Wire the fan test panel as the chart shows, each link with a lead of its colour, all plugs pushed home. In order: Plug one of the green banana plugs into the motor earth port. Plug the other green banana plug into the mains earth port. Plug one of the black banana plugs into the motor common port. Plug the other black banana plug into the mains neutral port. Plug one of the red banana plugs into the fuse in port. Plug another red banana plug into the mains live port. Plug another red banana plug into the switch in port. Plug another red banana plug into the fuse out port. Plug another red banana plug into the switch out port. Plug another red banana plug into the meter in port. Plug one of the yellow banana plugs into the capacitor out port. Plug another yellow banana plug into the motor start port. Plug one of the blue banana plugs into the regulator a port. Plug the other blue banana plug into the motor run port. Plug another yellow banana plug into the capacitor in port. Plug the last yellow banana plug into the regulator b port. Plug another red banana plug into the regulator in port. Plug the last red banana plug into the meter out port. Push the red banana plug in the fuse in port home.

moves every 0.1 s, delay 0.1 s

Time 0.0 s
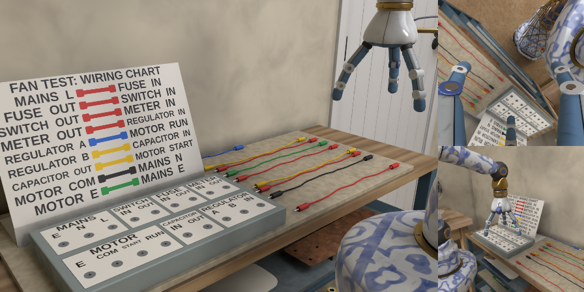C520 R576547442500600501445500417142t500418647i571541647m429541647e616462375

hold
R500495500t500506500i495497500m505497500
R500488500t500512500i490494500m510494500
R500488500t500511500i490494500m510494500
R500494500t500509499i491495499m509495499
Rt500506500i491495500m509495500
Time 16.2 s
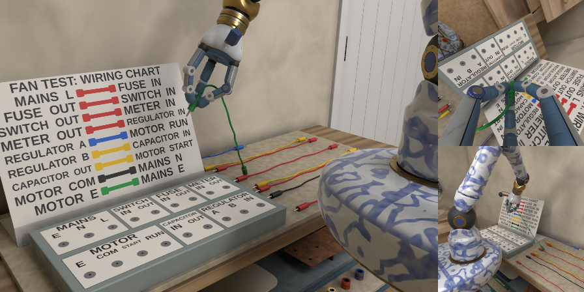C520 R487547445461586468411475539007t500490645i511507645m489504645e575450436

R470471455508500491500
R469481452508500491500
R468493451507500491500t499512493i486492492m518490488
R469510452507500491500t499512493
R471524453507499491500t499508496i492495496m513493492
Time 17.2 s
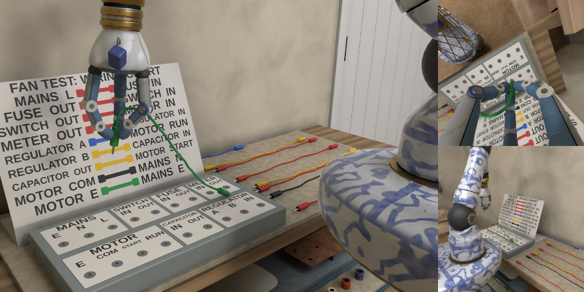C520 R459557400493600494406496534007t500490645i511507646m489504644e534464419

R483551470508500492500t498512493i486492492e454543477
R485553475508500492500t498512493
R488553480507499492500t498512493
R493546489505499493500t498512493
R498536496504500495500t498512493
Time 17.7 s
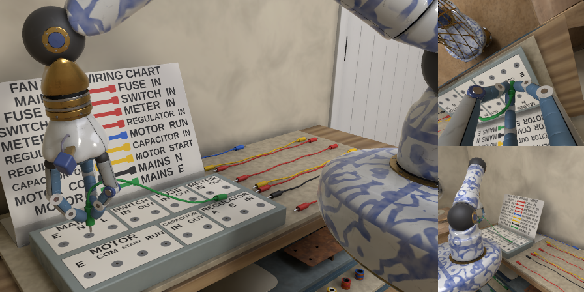C520 R452584387509599507406506533007t500490644i511507646m489504644e514488407

R500526500t498512493
R501518500t498508496i493495496m513492492
R501509501t498508496
Rt498508496
Rt498508496i492496496
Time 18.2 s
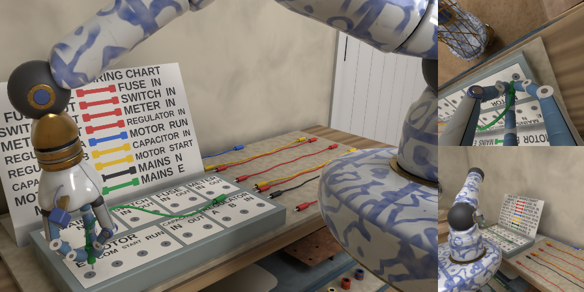C520 R452594387512599510406508534008t500490645i512507646m489504644e511493405

Rt498508496
R500500499t498508496
R498502498500500502500t498508496
R497503498500500503500t498508496
R498503499t498508495
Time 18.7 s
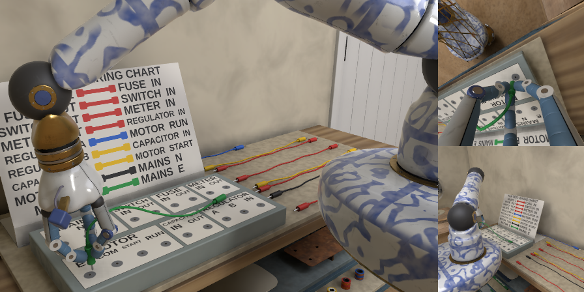C520 R451595386510599510406506534008t500490645i512507646m489504644e511493405

R500503500t498508495
R500505500t499508496
R500506500t499508496
R500507500t498509495m514492491
R501509500t498510494i489494494m515491490
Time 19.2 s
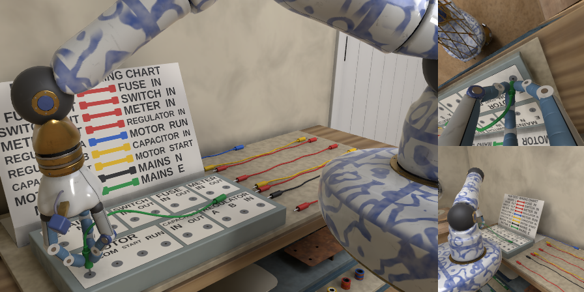C520 R451596386509599509406505534007t500490644i511507646m490504644e511494405

Rt498512494i487492493m516491490
R501506501t498512493i485490491
Rt498512494m515494492
Rt498510494i484488490m515497492
Rt498509495i484486489m514500493
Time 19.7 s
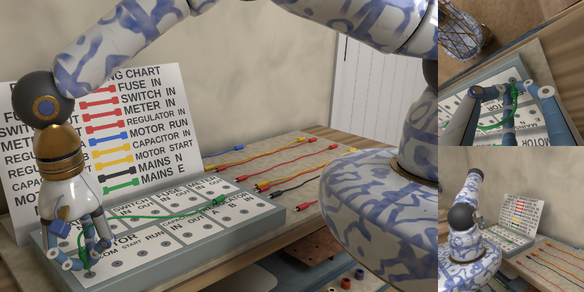C520 R451598386509599509406505534005t500493643i512510646m492498642e511494405

R501505501t498508496i484486490m514499493
R501506501t498508496
R501507501
hold
Rt500509495
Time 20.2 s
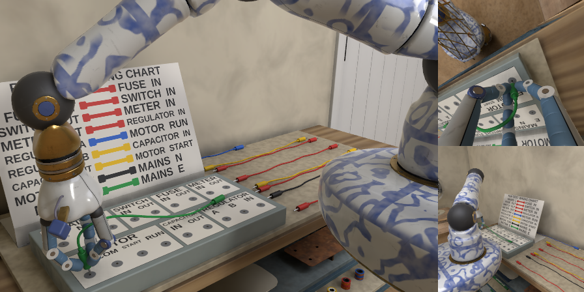C520 R451598386509599509406505534005t500492643i512507646m491498642e511495405

Rt500509495i483492490m516498492
Ri486494491
hold
Rt500495504i504503504m497506505
Rt500498504i501501504m499504505
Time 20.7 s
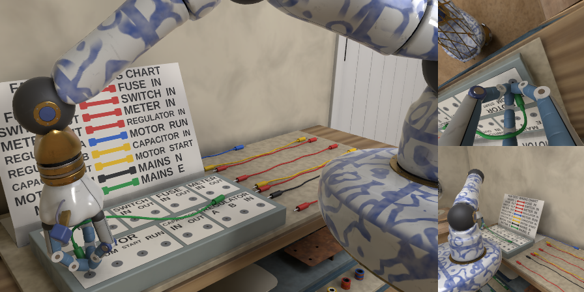C520 R451599386509599510406505534000t500493643i506503643m492501642e510495405

Rm501503503
Rt500503501i497498501m504500501
Rt500505500i495497500m505500500
Rt500506499i494497499m505499500
Rt500507499i493496499m506498500
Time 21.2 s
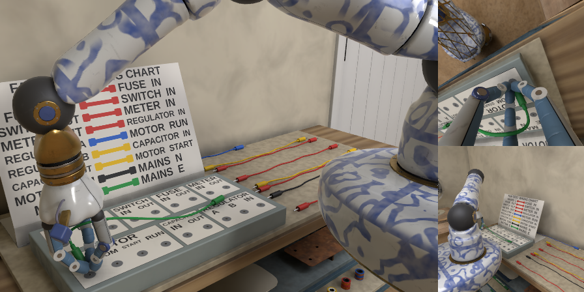C520 R451599386509599510406505534001t500492648i507504648m492503647e510495405

Rt500508499m507498499
Rt500505498i494497497m506498498
Rt500513493i484491490m515493491
Rt500519489i477486484m523488485
Rt500522487i473484480m526486481
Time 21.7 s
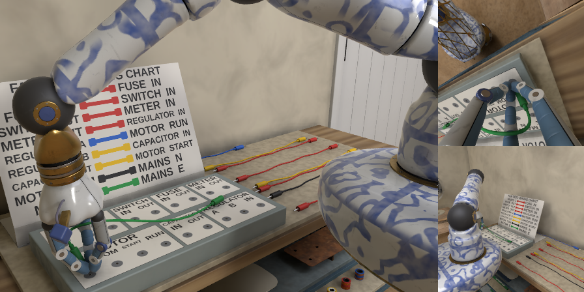C520 R451599386509599510406505534000t500494649i505504649m493503649e510495405

Ri474484480
hold
hold
hold
hold
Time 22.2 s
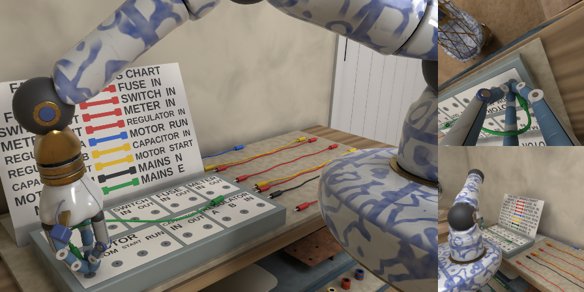C520 R451599386509599510406505534000t500495648i505504649m494503649e510495405

hold
hold
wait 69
Rt500513491i482488486m518490487
Rt500498496i499498494m502499494
Rt500486498i512506497m490506498
